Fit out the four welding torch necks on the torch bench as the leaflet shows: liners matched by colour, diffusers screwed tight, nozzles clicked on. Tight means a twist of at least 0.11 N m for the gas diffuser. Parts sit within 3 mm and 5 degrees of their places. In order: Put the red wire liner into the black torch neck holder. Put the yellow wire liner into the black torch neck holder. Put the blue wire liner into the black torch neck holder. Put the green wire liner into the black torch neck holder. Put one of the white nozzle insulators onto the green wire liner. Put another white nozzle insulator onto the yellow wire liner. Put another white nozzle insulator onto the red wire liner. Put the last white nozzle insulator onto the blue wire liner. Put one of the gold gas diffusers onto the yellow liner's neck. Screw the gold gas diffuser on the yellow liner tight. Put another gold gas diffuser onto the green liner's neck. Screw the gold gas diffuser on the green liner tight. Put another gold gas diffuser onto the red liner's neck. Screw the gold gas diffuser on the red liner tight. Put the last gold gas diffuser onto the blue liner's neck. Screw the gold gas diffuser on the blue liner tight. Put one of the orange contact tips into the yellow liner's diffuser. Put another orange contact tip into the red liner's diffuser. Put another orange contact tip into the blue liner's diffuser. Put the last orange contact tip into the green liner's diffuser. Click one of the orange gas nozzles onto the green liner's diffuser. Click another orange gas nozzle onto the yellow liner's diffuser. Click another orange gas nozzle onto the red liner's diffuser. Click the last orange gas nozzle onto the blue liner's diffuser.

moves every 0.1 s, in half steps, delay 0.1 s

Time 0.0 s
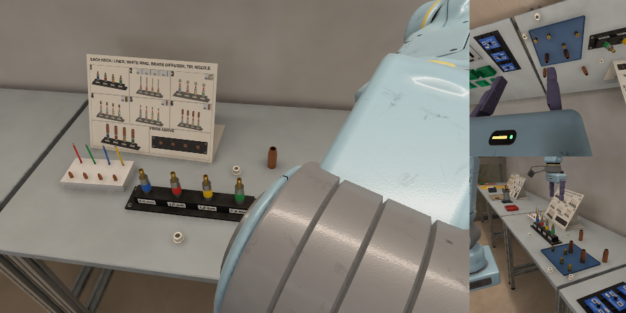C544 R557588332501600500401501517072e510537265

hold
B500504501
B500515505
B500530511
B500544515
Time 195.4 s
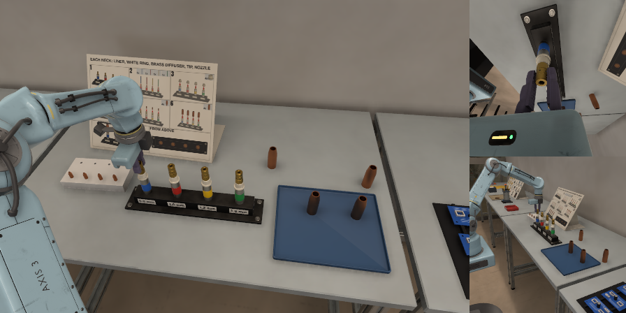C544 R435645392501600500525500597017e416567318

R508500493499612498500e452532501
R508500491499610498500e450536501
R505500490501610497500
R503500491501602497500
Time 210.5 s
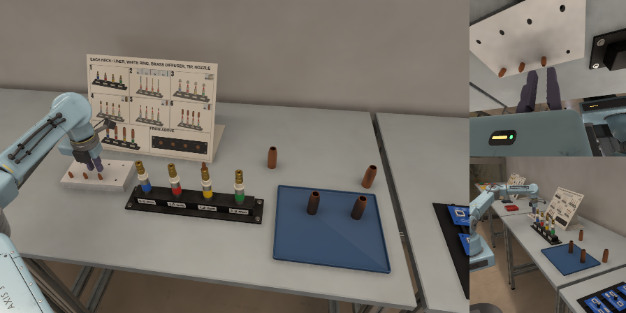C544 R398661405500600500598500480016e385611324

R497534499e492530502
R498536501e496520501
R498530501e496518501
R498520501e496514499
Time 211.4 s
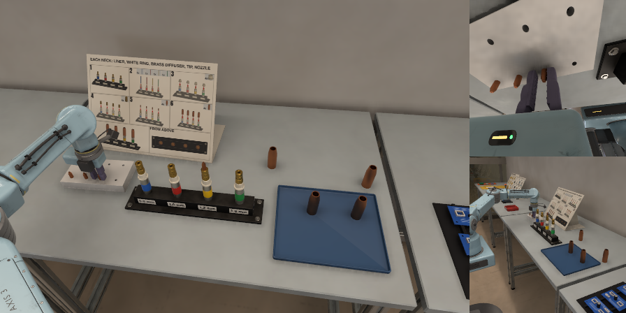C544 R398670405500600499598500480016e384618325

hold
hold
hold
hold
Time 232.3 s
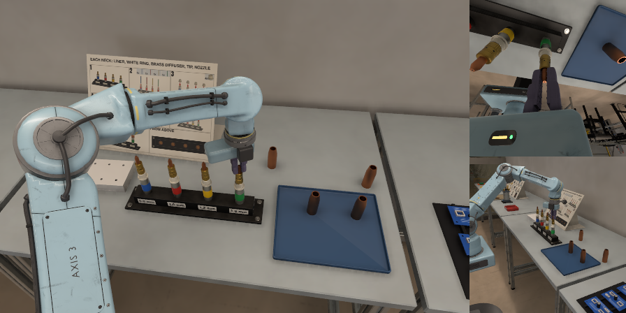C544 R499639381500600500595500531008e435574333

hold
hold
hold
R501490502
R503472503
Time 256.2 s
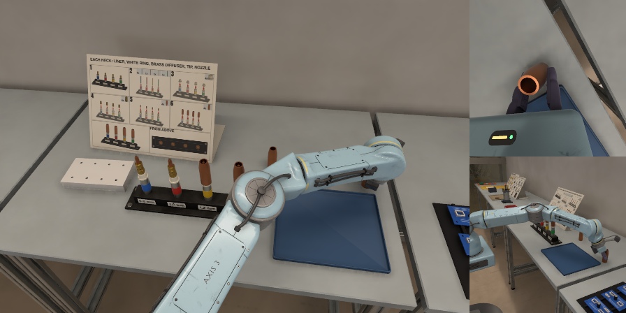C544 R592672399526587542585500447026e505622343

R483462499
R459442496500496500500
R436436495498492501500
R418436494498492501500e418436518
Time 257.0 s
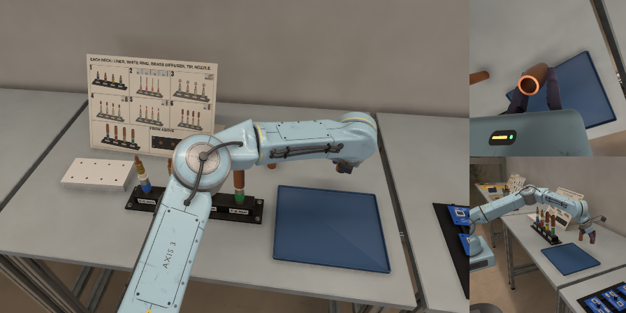C544 R566651396523587544589500454026e481602347

R401456492500494500500e409446491
R399458492500492500500e409448485
R401460492500492500500e412454480
R399460492498494501500
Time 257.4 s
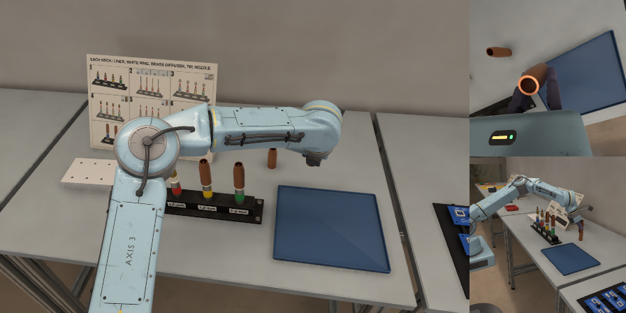C544 R545642394520587545591500460026e461590345

R398462490498494501500
R398464490500494500500
R396466491501494502500
R397468493500494500500
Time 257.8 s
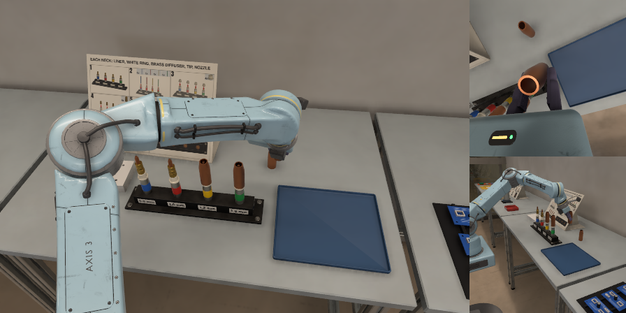C544 R523634392518587546593500464026e441581339

R399468492500494500500e416480460
R396470491500494500500
R396472491500492500500
R396474491500492500500
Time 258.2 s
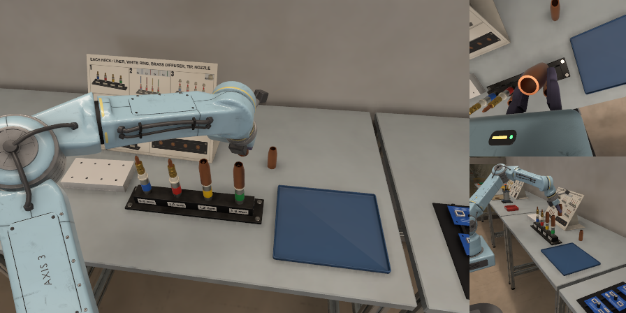C544 R500628390516587547595500468026e423575329

R396478491498494501500
R394482492498492501500
R394484492500492500500
R399494492500492500500
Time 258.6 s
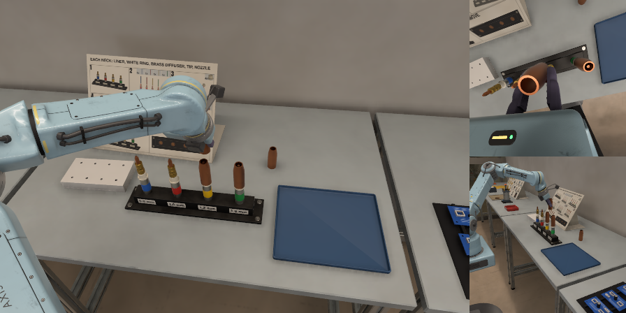C544 R477623388513587547597500474026e407573317

R410506493500492500500e441516460
R436516495501492502500
R459518496501494502500
R482512497
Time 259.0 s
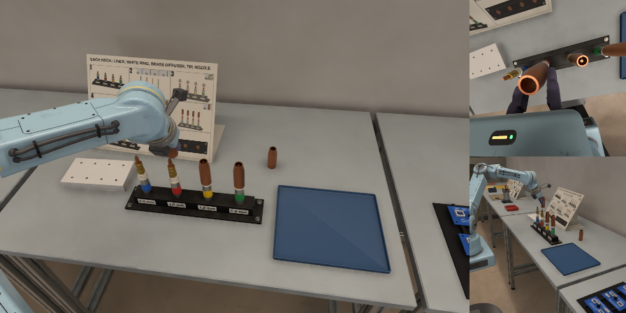C544 R460625386510587548598500480026e395575308

hold
R500500500
hold
R500502500
R500516500
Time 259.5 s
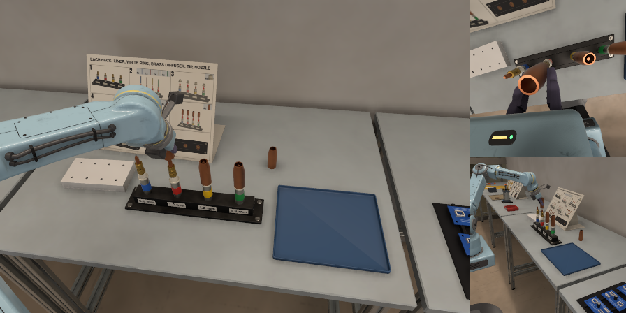C544 R459626386509587548598500480026e393576307

R499532498497500499500
R499542498
R500546500
R502548499
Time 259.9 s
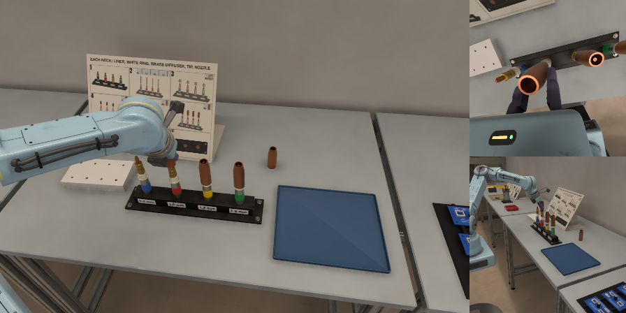C544 R459633386510588547598500480026e392578309

R499546498
R499534498
R500526500
R500520500
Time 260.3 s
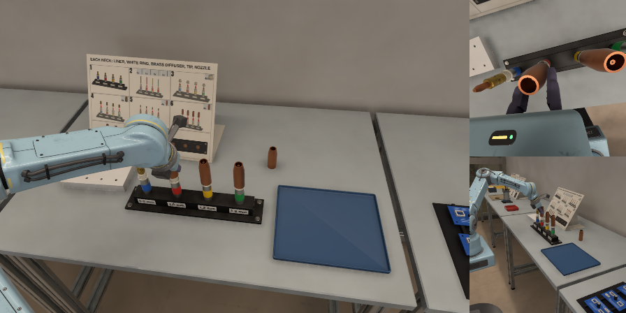C544 R459643386510588547598499481026e391583312

R501518497
R501518497
R501520497
R502518499
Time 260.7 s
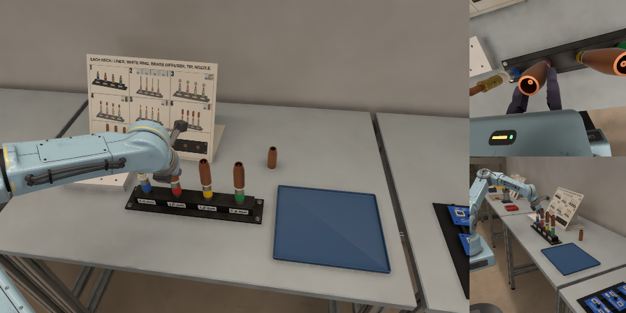C544 R458646386509587548598500481026e390584313

hold
hold
R502504499
R502500499
R502498499
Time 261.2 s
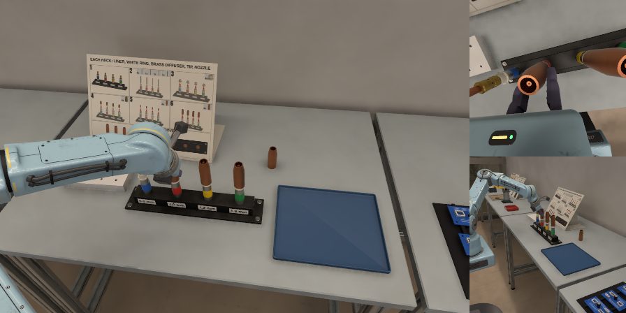C544 R458646386509587548598501481026e390584313

R502496499
hold
hold
R500500500
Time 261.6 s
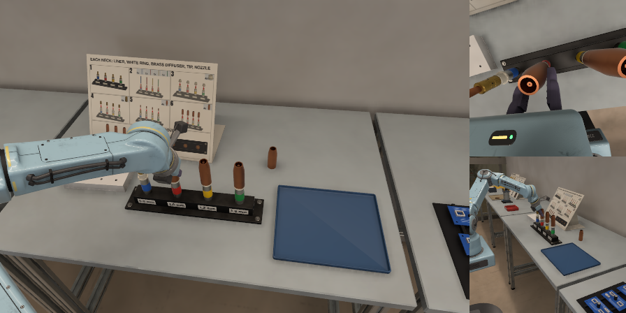C544 R458646386509588547598500481026e390584313

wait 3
R500500500500500500514
R500500500500500500510
hold
hold
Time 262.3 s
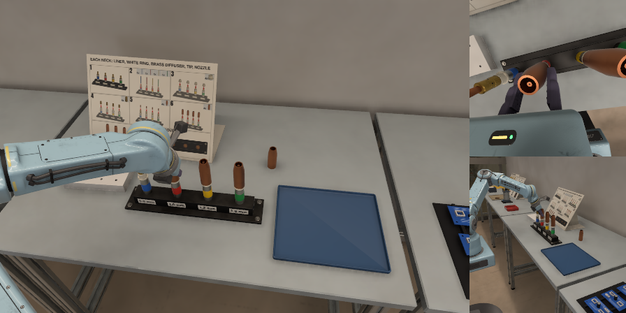C544 R458646386509588547598500481036e390584313

R502492499
R504474499
R506452498500498500503
R504432501500494500500
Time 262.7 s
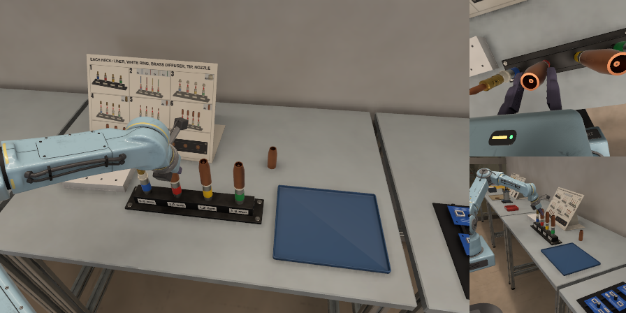C544 R459640386509588547598500481039e392581312

R506432505497478499500
R511450509494446500500
R519472513489420499500
R528482516489410499500
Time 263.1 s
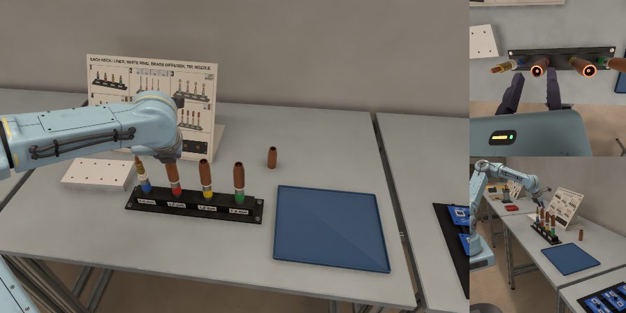C544 R461630387497589545600499510039e401570309

R531488519489410497500
R538492521490410495500e615484543
R540498521492412494500e599504548
R543502522494412494500e594516550
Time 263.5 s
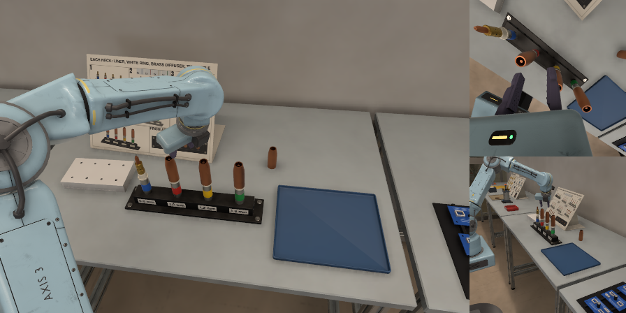C544 R469628391474593527571499570039e428560316

R550504524496410493500e592526551
R554506525495408491500e587534550
R553508523497410490500e578538547
R554510525501408489500e571542545
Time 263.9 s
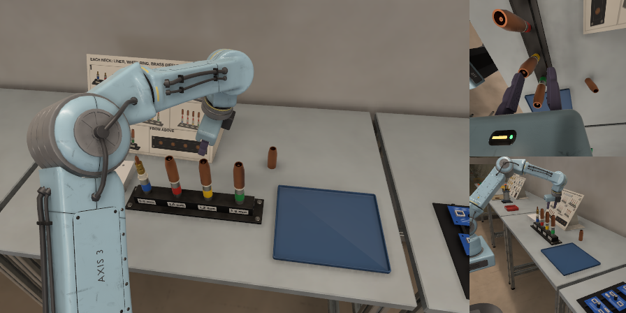C544 R480628396470595504510500599039e448565327

R557512526503410491500e565546538
R557514526505410490500
R557516528506410492500
R558518530508408491500
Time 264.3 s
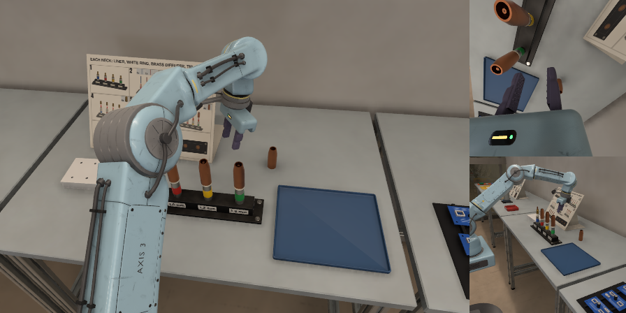C544 R492631402481597488445499584039e463575335

R558522530510408493500
R555524529511408494500
R554526531511408496500
R552530532512410498500
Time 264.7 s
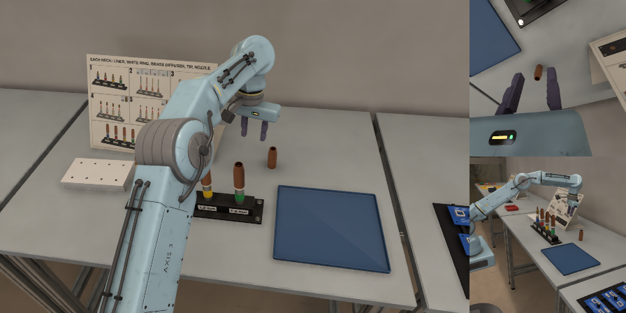C544 R505635408495599486404499529039e473585341

R549534528512410498500
R546538527513410500500
R540544527511412503500
R533552523512414505500
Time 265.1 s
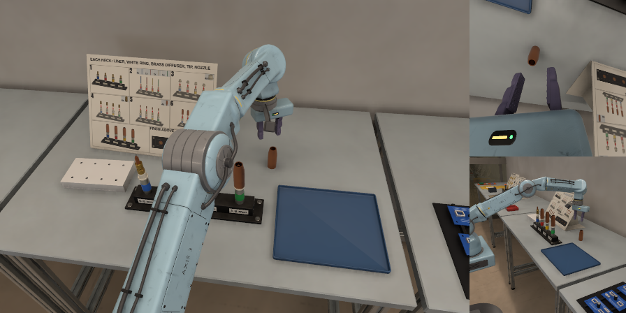C544 R515643415502600493408499462039e482592343

R523554518510422505500
R514544510506442505500
R506532506503462503500
R503514503503484501500
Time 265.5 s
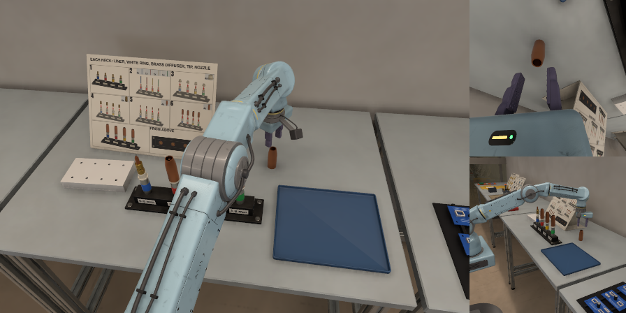C544 R520653418501600499439499421039e488598343

R498504501503496501500
hold
hold
R502516499
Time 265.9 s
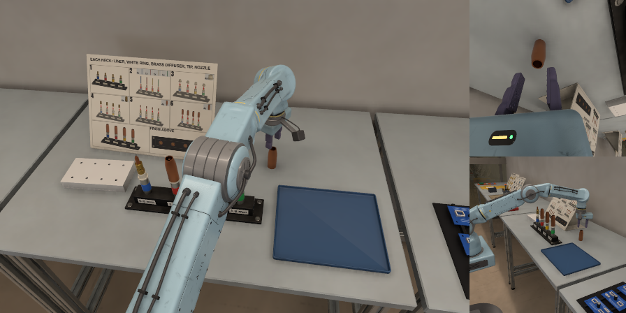C544 R520654418500600500442500418039e489598343

R503532497
R502544499
R500548500
R500552500
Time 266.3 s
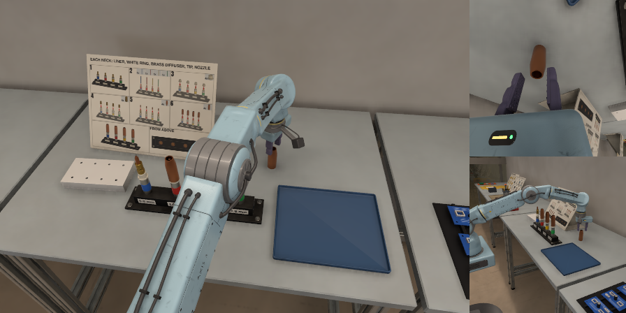C544 R521661418500600500442500419039e489599344

R503548501
R503538503
R503526503
R501512502
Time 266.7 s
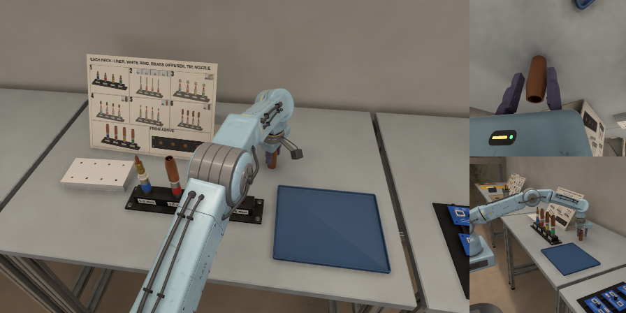C544 R521671418500600500442500418039e490603345

hold
R500500500
R501500502500500500461
hold
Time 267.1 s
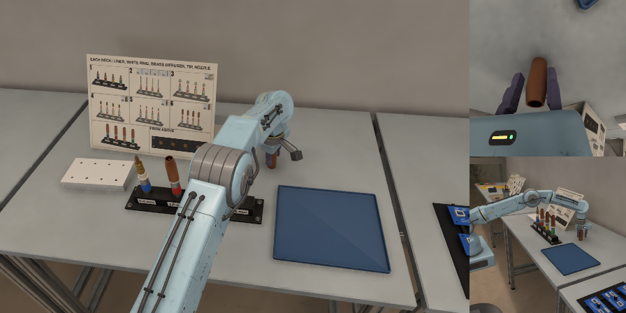C544 R521672418500600500442500419039e490604345

R500500500
hold
hold
hold
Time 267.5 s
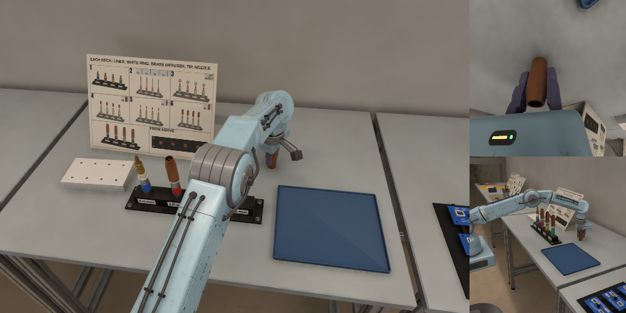C544 R521672419500600500442500419027e490604345

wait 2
R495482497500504500500
R486460496500508500500
R467438489500516500500e465444490
R446430483500524500500e451426484
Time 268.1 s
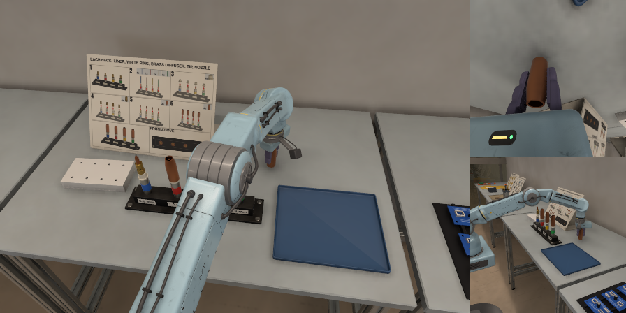C544 R520668418500600500439500420027e489601344

R428428479499526498500
R421434475500526500500
R414440475500526500500
R414444473498526501500
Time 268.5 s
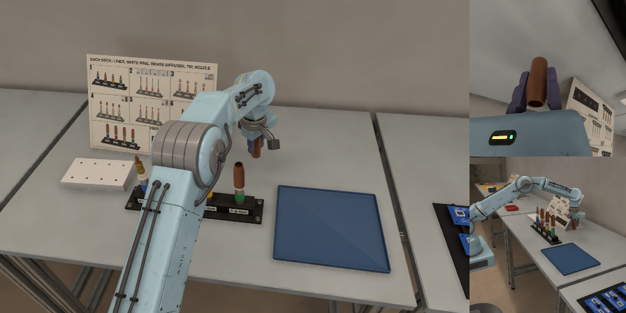C544 R505653414500600501426500433027e477584339

R407446473498526501500
R407450471497524499500
R407454473499524498500
R407456473500524500500
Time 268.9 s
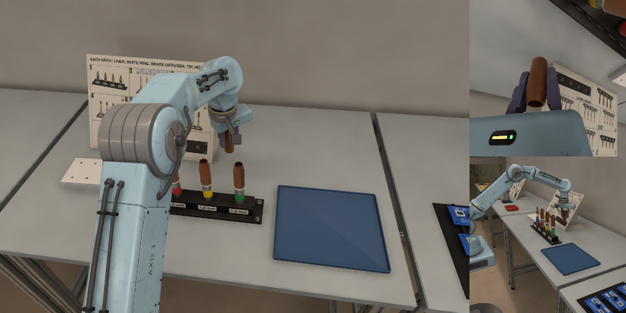C544 R486642407500600500414500449027e464571332

R405456472498526501500
R405460472498526501500
R402462470500526500500
R404464470500526500500
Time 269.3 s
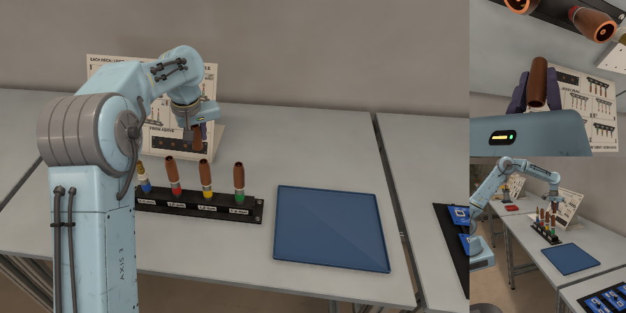C544 R465633401500600500406500467027e452562324

R400466471500528500500
R402472470498528501500
R409482472498530501500
R419492475500530500500
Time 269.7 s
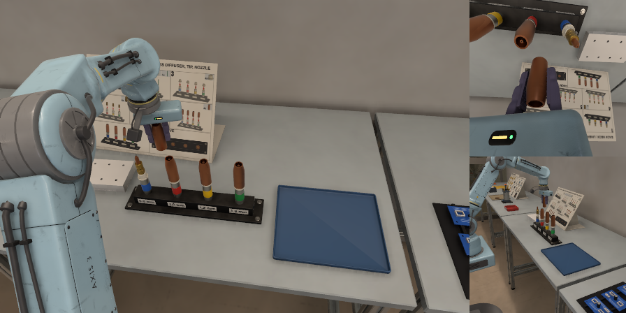C544 R444626395500600500401500487027e442556315

R442502483500524500500
R470508491500516500500
R489506497
hold
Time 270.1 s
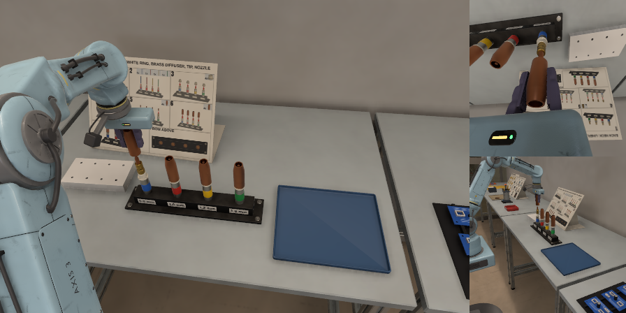C544 R431626391500600501400500506027e435555312

hold
hold
R503514501
R504532501502500499500
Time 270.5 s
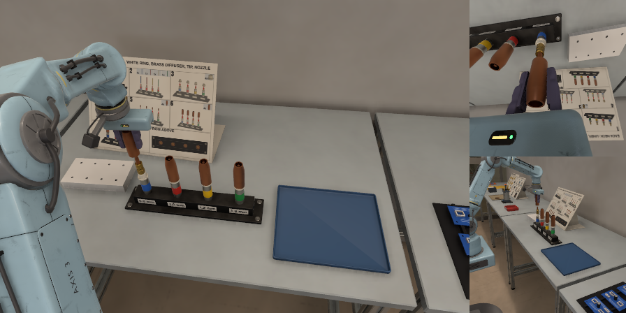C544 R431626391500600501400500506027e435555312

R504544501e488508508
R502546499e487510511
R500550500
R502546499
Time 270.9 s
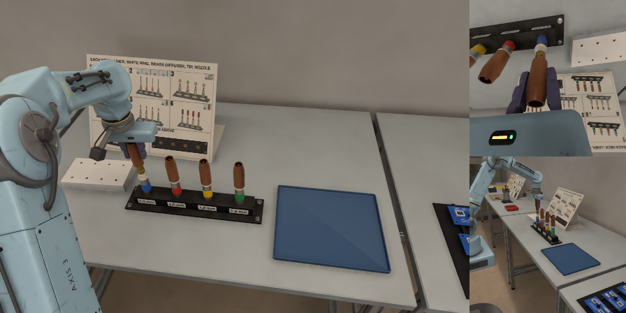C544 R431636391500600501400500506027e433557314

R502538499
R500526500
R502520499
R501520502
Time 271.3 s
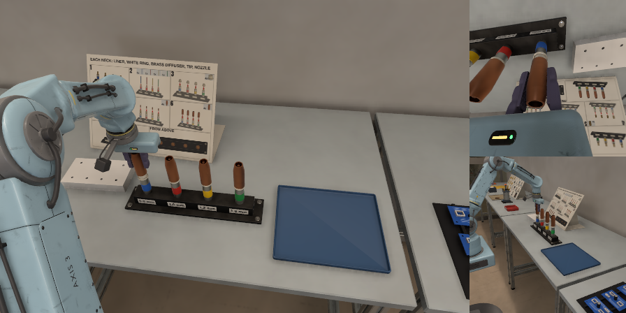C544 R432644391500600501400500506027e432559316

R501520502
R501522502
R503518501
hold
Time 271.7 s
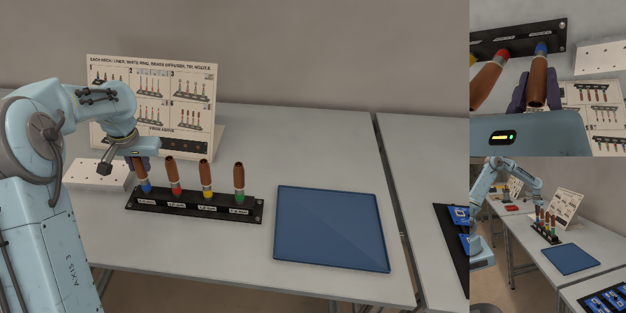C544 R432646391500600501400500506027e432560317

R502512499500500500500
hold
hold
R503506501
R503502501
R503498501
R503496501
hold
hold
R500500500
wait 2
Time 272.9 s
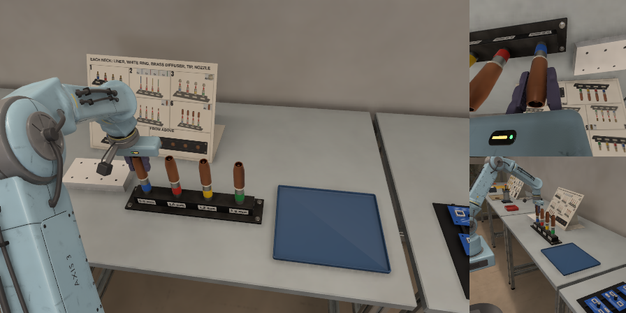C544 R432646391500600502400500506027e432560317

hold
R500500500500500500514
R500500500500500500509
hold
hold
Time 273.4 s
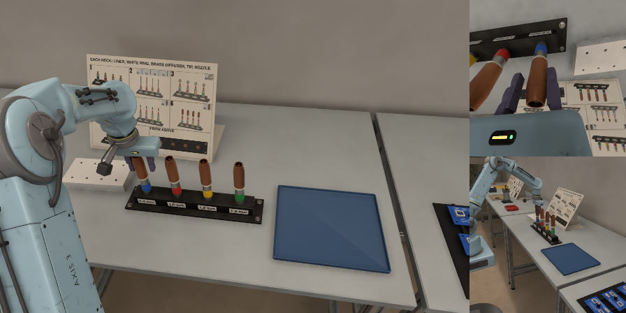C544 R431646391500600502400500506038e432559317

R500492500
R498472501
R496450501500500500536
R496426501
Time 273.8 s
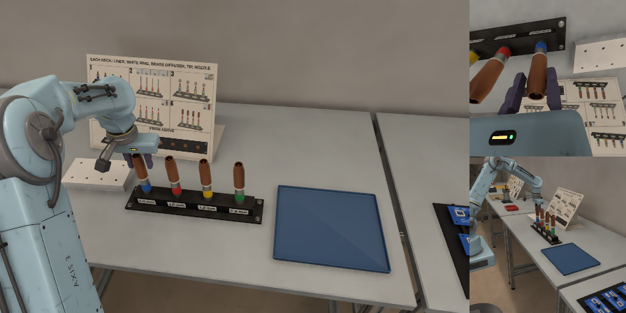C544 R431642391500600501400500506036e432559316

R500414494
R503408478
R508412458
R512430438
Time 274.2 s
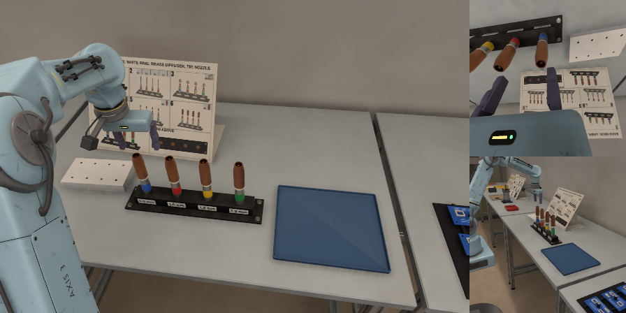C544 R432623387500600502400500506072e435553309

R512448431
R510464444
R506478465
R501492485
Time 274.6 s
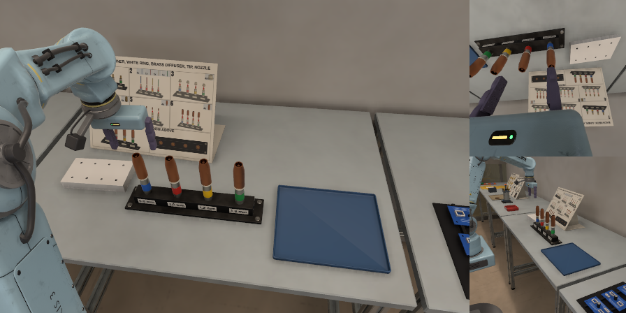C544 R434612375500600502400500507072e439545296

hold
hold
hold
hold
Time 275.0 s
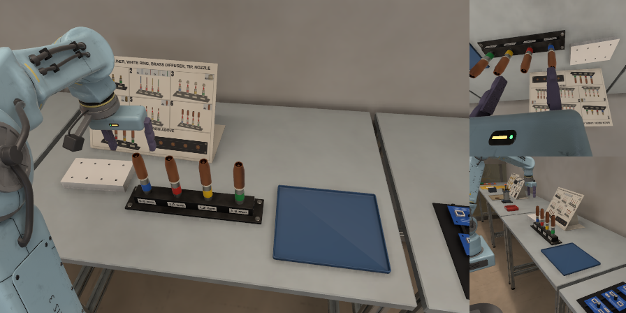C544 R434612374500600502400500506072e440544294

hold
hold
hold
hold
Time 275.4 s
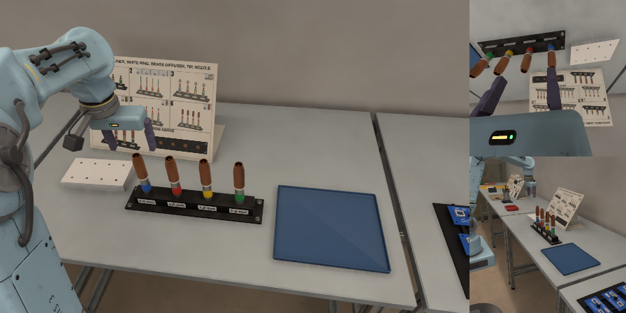C544 R434612374500600502400500506072e440544294

hold
hold
hold
hold
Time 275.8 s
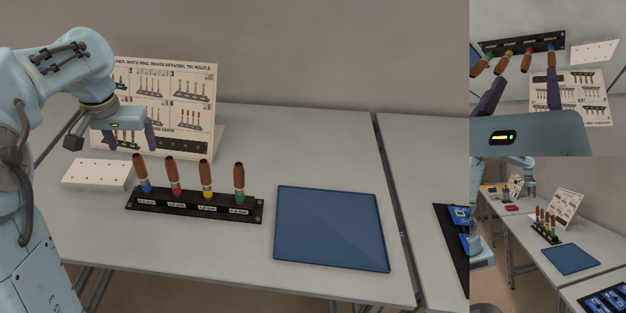C544 R434612374500600502400500506072e440544294

done
